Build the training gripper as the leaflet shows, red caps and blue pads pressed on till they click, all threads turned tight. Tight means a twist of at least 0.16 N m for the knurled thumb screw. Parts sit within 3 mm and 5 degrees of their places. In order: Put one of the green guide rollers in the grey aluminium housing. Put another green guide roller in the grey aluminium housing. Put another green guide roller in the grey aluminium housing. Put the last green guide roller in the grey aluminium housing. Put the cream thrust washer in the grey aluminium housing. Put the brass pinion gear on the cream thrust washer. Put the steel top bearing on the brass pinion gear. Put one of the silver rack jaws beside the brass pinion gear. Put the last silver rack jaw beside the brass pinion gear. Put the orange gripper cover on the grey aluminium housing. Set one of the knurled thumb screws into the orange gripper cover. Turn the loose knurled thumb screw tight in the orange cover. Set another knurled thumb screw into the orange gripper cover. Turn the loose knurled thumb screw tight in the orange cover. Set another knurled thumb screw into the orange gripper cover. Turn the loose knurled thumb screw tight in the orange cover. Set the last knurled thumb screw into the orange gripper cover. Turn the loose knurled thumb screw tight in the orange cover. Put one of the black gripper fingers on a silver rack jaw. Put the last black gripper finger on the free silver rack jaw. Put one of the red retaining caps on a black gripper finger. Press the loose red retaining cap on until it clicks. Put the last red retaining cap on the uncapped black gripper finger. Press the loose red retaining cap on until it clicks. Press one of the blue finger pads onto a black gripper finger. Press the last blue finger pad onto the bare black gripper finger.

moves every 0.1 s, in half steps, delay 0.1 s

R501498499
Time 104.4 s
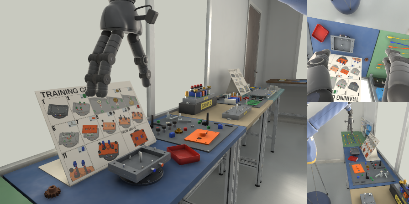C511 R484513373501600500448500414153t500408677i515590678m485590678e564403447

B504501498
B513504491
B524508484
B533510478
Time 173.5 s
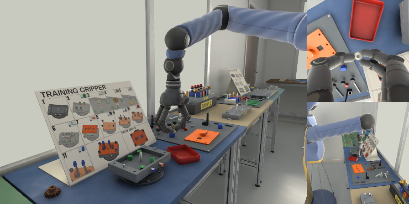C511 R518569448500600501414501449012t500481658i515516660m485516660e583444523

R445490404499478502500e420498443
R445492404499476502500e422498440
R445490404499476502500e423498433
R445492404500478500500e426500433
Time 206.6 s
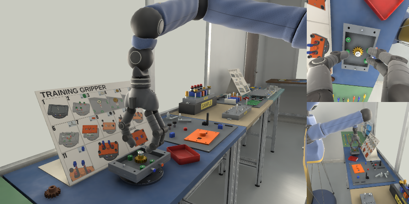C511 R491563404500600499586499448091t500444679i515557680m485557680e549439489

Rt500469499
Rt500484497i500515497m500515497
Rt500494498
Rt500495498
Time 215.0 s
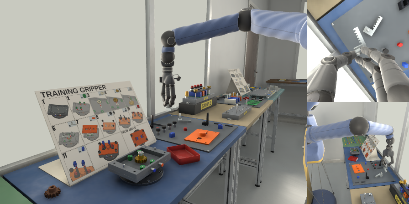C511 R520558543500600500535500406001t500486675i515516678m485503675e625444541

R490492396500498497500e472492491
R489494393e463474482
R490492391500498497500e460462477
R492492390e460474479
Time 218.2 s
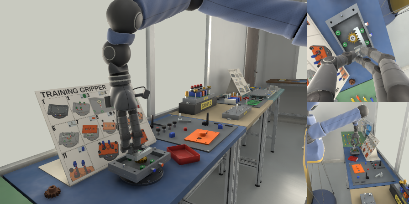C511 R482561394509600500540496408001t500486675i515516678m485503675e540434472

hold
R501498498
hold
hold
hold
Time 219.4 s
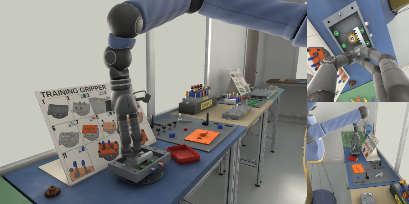C511 R483564394509600498538495408001t500486675i515516678m485503675e540436474

R501508496
R501508496
R500508497
R501508498
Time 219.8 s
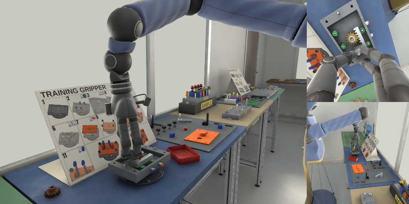C511 R482566394509600498538495408001t500486675i515516678m485503675e539438474

R501508498
R502508497
hold
hold
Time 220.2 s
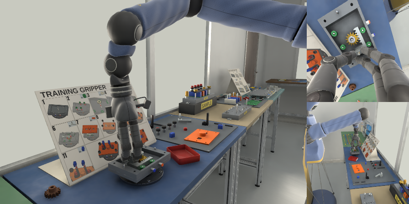C511 R483568394509600498538495408001t500486675i515516678m485503675e539439474

hold
Rt500503499i500494498
Rt500501500i500499500
Rt500498500i500502500m500502500
Rt500497500i500503500m500503500
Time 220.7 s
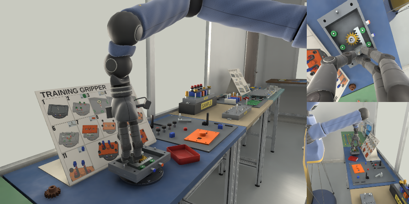C511 R483568394509600498538495408002t500486676i515517679m485503675e539439474

Rt500496499i500504499m500505500
Rt500496500
R501500498t500498500i500502500m500508501
Rt500498501i500499500m500510502
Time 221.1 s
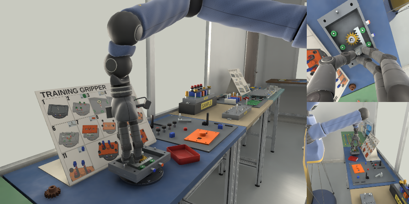C511 R483568394509600498538495408010t500481675i515521678m485507675e539439474

R500494497m500510502
R501482496m500508502
R502468497m500507502
R503452500m500503501
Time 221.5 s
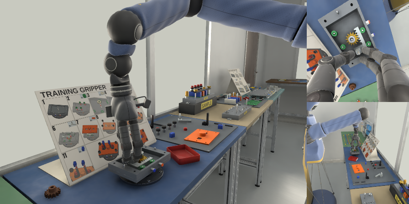C511 R483566394509600498538495408016t500480676i515520678m485518677e539437474

R506450512500502500500t500496500i500503500m500504500e520468510
R511462531500506500500m500503500
R520480556500510500500
R530496579500514500500
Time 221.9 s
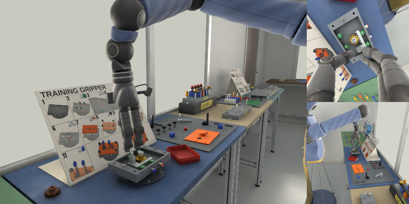C511 R484557399508600498535495406023t500477676i515522678m485522678e546432480

R536504594500516500500e554504580
R539504601502518501500e560506582
R540502599502518501500e564506580
R540504599502518501500e567508577
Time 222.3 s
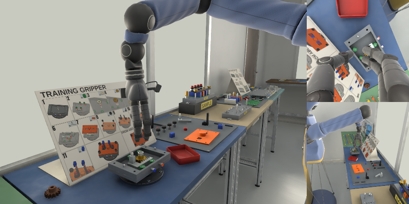C511 R492558420507600497523496403024t500476676i515522678m485522678e559433498

R537504599502518501500e569506571
R537504599502518501500e570506567
R538504598502518501500e571508562
R539504601503518500500e572510561
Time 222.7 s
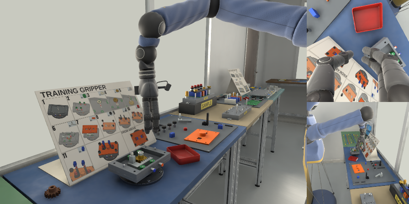C511 R500559442505600497510496401024t500476676i515522678m485522678e575434513

R539504601503518500500e573512556
R537502599502518501500e575510553
R538504598502518501500e575512550
R537502599503520500500e575514547
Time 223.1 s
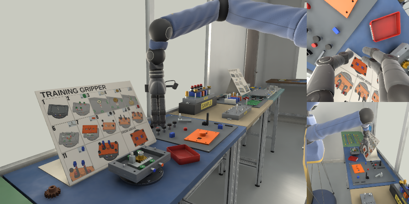C511 R508561464504600497496497400024t500476676i515522678m485522678e592436525

R539502601503520500500e574512542
R538504598502518501500e575512538
R538502598503518502500
R539502601504518501500
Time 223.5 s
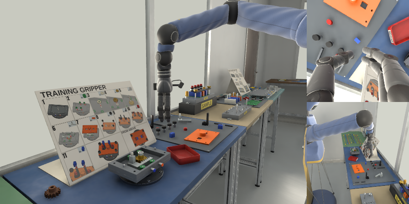C511 R517562486503600497482497402024t500476676i515522678m485522678e609438534

R537502599503518500500e569512528
R537504599503518500500e564514525
R537504599504518501500e563518523
R538504598504518501500e563516521
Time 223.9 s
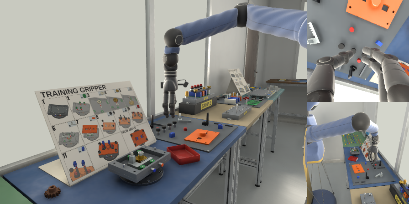C511 R525563508502600498469498405024t500476676i515522678m485522678e624441539

R539502601503518500500e559514518
R538500598503518500500e552516515
R535502593504518501500e549514512
R532502586504516501500e543514510
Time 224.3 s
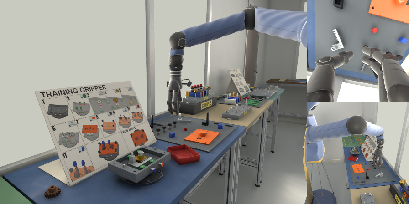C511 R533564531501600498456499410024t500476676i515522678m485522678e636444542

R528500572503512500500e534512509
R521502554502510501500e521512506
R513504533502506501500e512512504
R507510513
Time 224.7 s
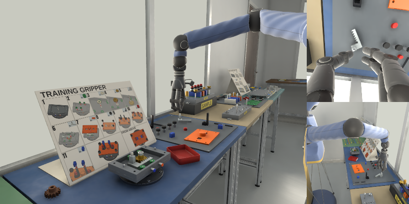C511 R538566545500600499448499414024t500476676i515522678m485522678e642445544

R502510501503502500500
R500504497
hold
R501498496
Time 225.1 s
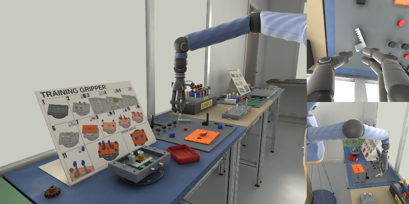C511 R539568547500600500448500415024t500476676i515522678m485522678e642446544

hold
hold
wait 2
R498506499
R496518499
